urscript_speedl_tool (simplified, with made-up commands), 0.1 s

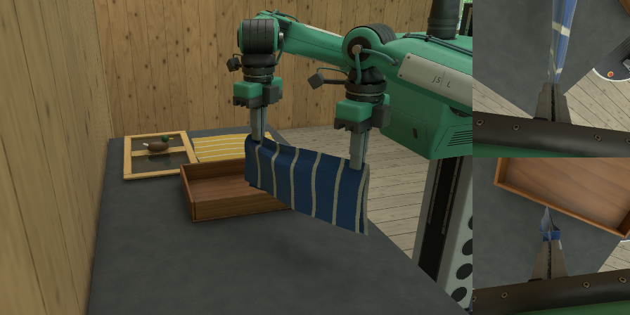R 45 300 850, 0 100 -1, 69 0 72, 2. L 221 301 689, 0 100 0, 69 0 72, 2. Base. Camera 522, -1 39 92, 100 2 0

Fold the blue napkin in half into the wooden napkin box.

right: speedl(in_tool([0.090, -0.026, -0.015, -0.03, 0.03, -0.69]), a=5)
right: rq_move(255)
left: speedl(in_tool([0.097, 0.138, -0.017, 0.01, 0.00, -0.73]), a=5)
left: rq_move(255)
set_base([0.000, 0.000, 0.00])
